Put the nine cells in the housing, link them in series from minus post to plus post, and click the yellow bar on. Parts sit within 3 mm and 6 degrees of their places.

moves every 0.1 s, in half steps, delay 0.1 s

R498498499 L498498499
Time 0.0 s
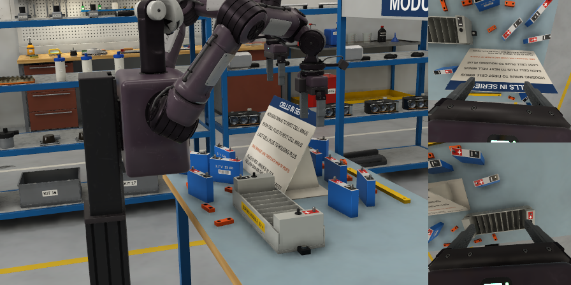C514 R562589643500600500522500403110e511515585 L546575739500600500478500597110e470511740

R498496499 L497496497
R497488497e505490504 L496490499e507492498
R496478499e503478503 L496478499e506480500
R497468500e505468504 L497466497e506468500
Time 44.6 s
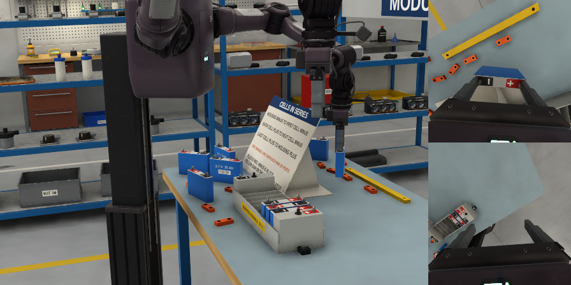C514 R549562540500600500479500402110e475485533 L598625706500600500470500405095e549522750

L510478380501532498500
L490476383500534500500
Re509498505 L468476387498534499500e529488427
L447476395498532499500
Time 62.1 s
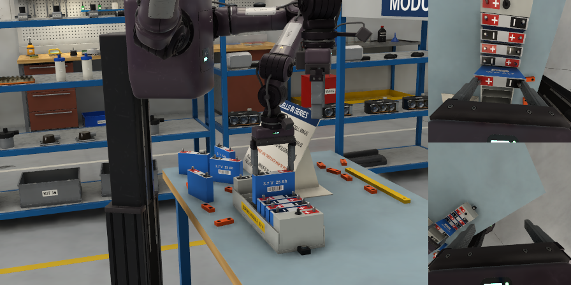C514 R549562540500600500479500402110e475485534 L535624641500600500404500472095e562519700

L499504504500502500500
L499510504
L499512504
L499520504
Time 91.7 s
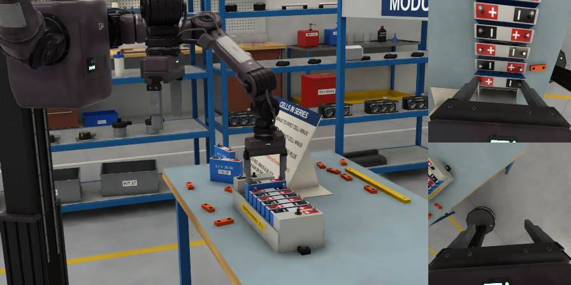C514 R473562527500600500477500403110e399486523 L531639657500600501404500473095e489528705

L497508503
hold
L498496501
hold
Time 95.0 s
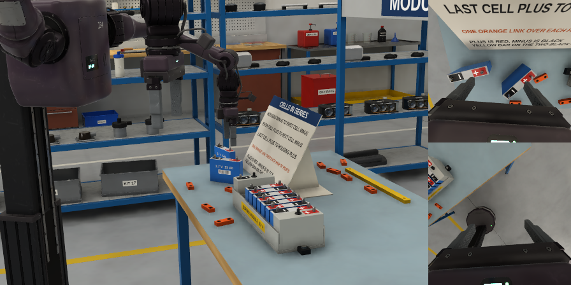C514 R473562527500600500477500403110e399485523 L505630764500600499526499403110e439526767

L479498575502468501500
L486498550502478501500
L491498526500488500500
L495498509500496500500
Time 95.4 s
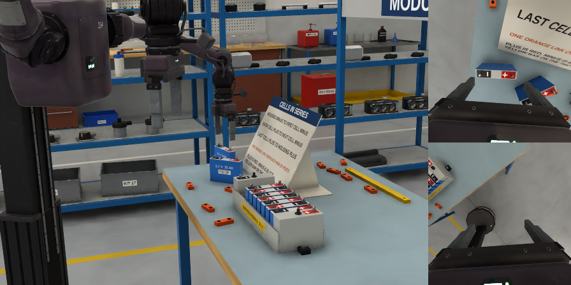C514 R473561527500600500477500403110e399485523 L502630780500600500547500412110e437526767

L498496501
hold
hold
hold
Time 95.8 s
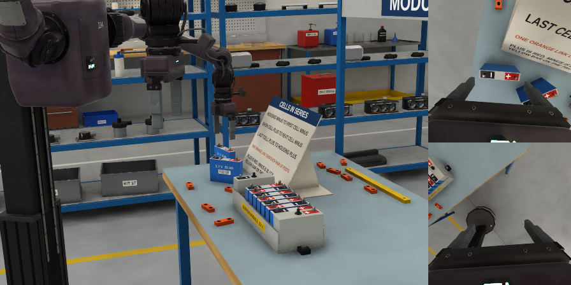C514 R473562527500600500477500403110e399485523 L502630780500600500547500412110e437526767

L497520497
L495542496
L497546497
L496538499
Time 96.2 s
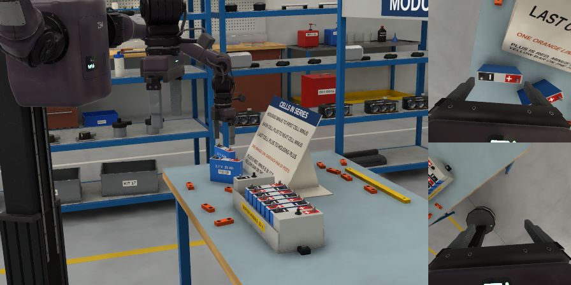C514 R473562527500600500477500403110e399485523 L501638780500600500547500412110e440527766

L499524498
L496510499502500499500
hold
L496498499
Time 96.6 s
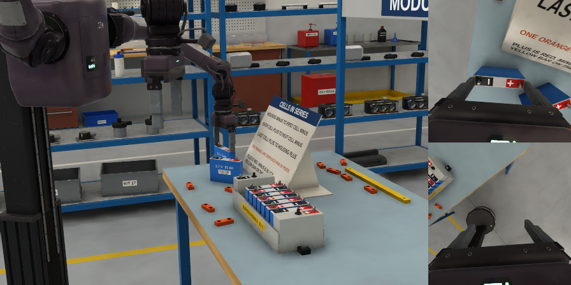C514 R473562527500600500477500403110e399485523 L501641780500600501547500412110e442527766

hold
L499498498500500500460
L499498498500500500460
L498498499500500500460
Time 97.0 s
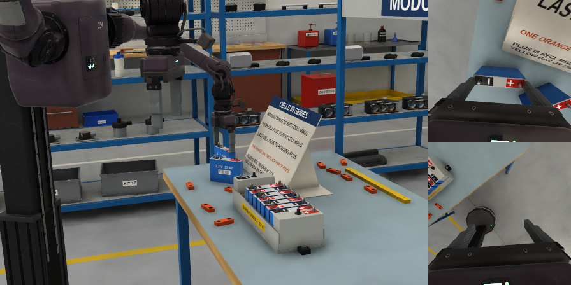C514 R473562527500600500477500403110e399485523 L501642780500600500547500412097e442528766

L496498499500500500460
L496498499500500500490
L496496499500500500490
L496498499500500500490
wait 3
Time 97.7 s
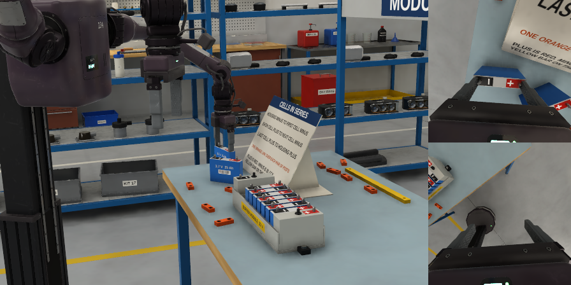C514 R473562527500600500477500403110e399485523 L501642780500600500547500412095e442528766

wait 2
L498464499
L499426496
L504394485
L504376470
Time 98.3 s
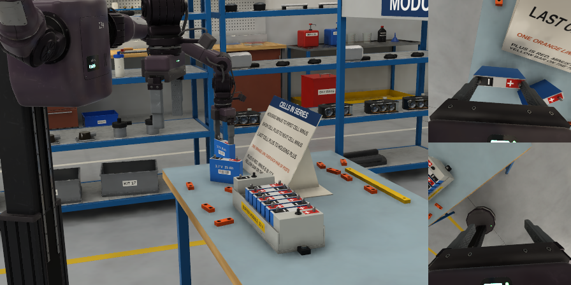C514 R474561528500600500477500403110e399485523 L501629779500600501547501412095e435526768

L510380442499512498500
L516400419498526499500
L524428399500540500500
L530454384501554498500
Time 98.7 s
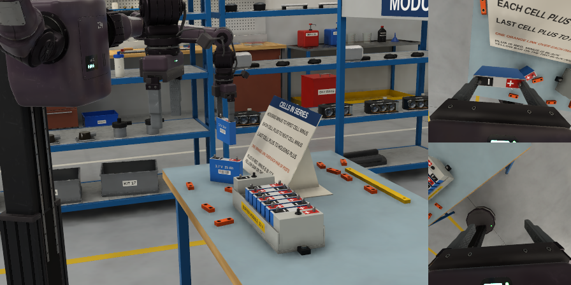C514 R473562527500600500477500403110e399485523 L505608763500600501531501405095e433524768

L530476376500560500500
L526488374500560500500e560488477
Re504496501 L524492374498558499500e568484473
L524492374498558499500e575486462
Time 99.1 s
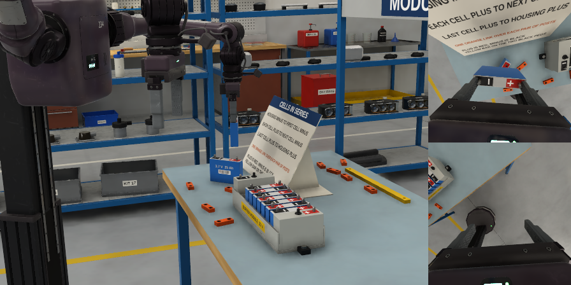C514 R473562527500600500477500403110e399485522 L512606733500600500480500402095e445522764

L526492374498560499500e579482455
L524494374500560500500e581474448
L526492376501558498500e582464435
L526492376501558498500e581466425
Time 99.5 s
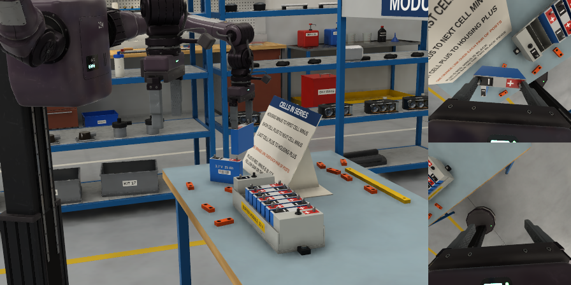C514 R473562527500600500477500403110e399485523 L518606709500600500443500418095e462517753

L526492376498558499500e577476417
L525496378500558500500e572486410
L525502378501560498500e566490404
L524514384498556499500e559502398
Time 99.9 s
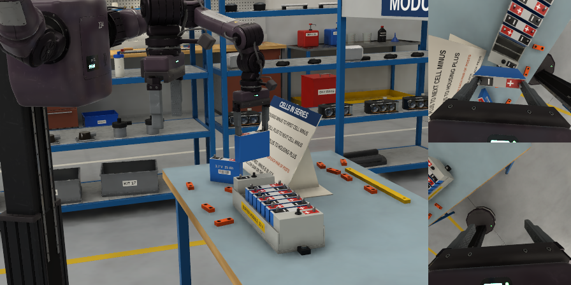C514 R473562527500600500477500403110e399485523 L524606681500600500412500452095e478513734

L520540406498540499500e545516411
L513566431498524499500
L505568466501512498500
L500554492
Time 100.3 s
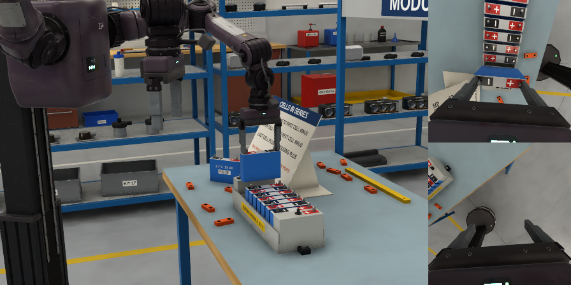C514 R473562526500600500477500403110e399485523 L528619665500600500404500473095e485518718

L497530503
L496508505
L497496503
hold
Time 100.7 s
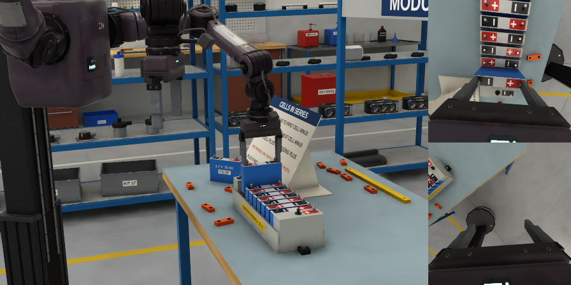C514 R473562527500600500477500403110e399485523 L528624665501600500404501473095e486521717

hold
hold
hold
hold
L496494505
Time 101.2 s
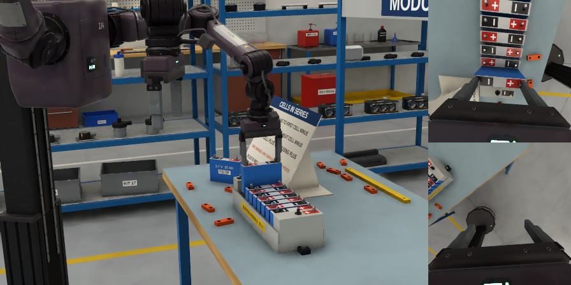C514 R473562527500600500477500403110e399485523 L528624665500600500404500472095e486521717

hold
hold
hold
L497500503
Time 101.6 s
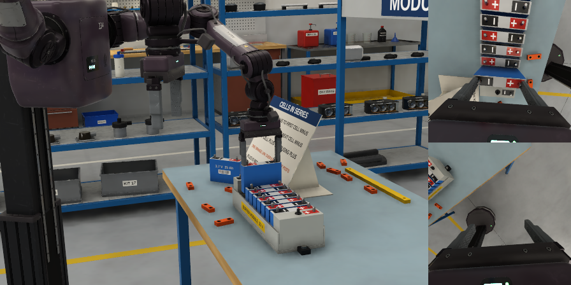C514 R473562527500600500477500403110e399485523 L528624665501600500404501472095e486521718

L498504506
L498508506
L497512503
L497522503
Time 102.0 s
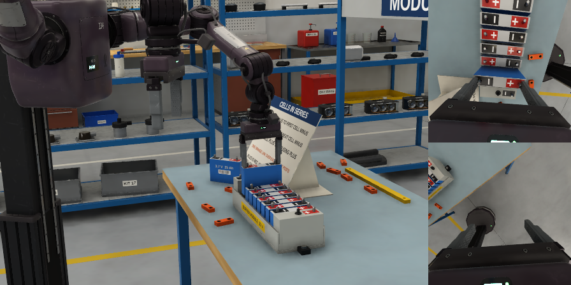C514 R473562527500600500477500403110e399485523 L528627666500600500404500472095e486522717

L497528503
L498536501
L498544501
L498536501
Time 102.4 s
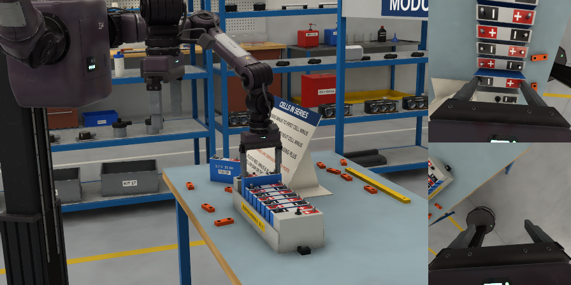C514 R473562527500600500477500403110e399485523 L528637666500600500404500472095e487527715

L498522501
L498508501
hold
hold
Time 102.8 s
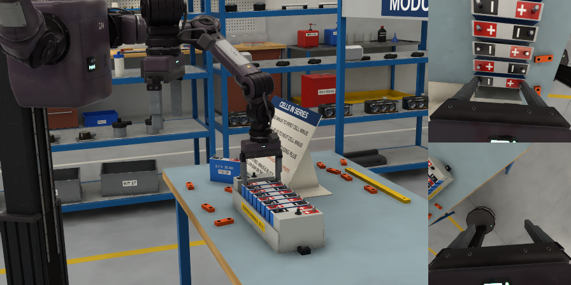C514 R473562527500600500477500403110e399485523 L528640666500600500404501472095e487529714

hold
L497498503500498500515
hold
L497498503500500500500
hold
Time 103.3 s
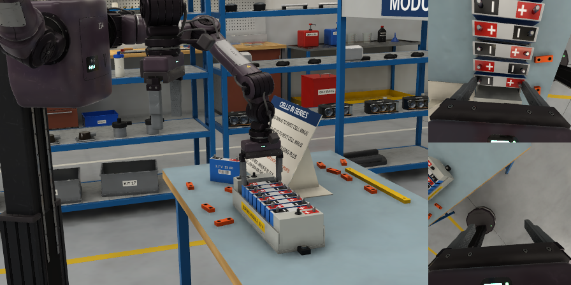C514 R473562527500600500477500403110e399485523 L528639666500600500404500472110e487529714

L498496501
L498476501
L497454503499498502500
L495454511499494502500
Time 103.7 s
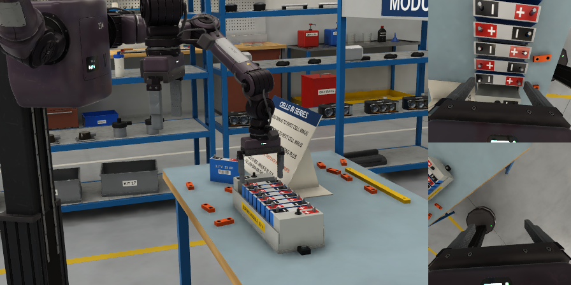C514 R473562527500600500477500403110e399485523 L528633666500600500404500471110e486527715

L490468522500486500500
L481482547500464500500
L475494568500442500500
L471500581500430500500
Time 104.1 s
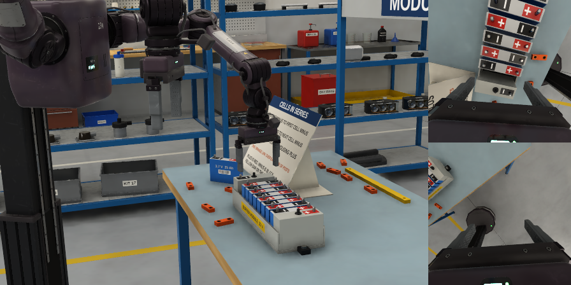C514 R473562527500600500477500403110e399485523 L525630675500600500415500447110e483525726

L470500585500426500500
L468500585500426500500
L469498581500426500500
L469498581500426500500
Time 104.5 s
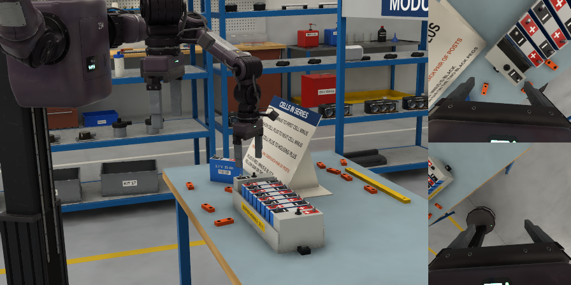C514 R473562527500600500477500403110e399485523 L519630693500600500457500410110e473527742

L469500581500426500500
L471500583500426500500
L471498583499426502500
L469500583499428502500
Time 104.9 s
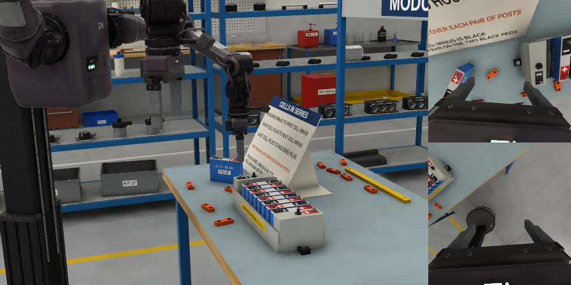C514 R473562527500600500477500403110e399485523 L512630714500600500520500402110e461528754

L471500581500428500500
L471498581500426500500e452492532
L470498579500428500500
L472498571500434500500
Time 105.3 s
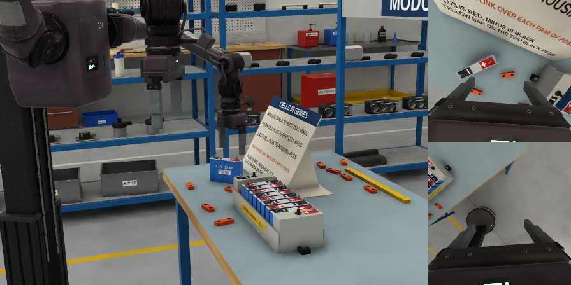C514 R473562527500600500477500403110e399485523 L506630730500600499564499423110e448527763

L474500563502442501500
L482498549502456501500
L487498532500470500500
L491498516500484500500
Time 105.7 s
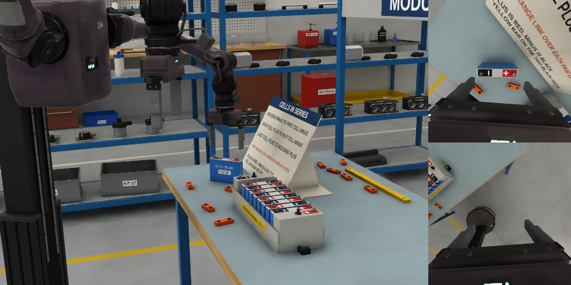C514 R473562527500600500477500403110e399485523 L502630741500600500587500451110e441526766

L496498505500494500500
L498498501
hold
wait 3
L497500497
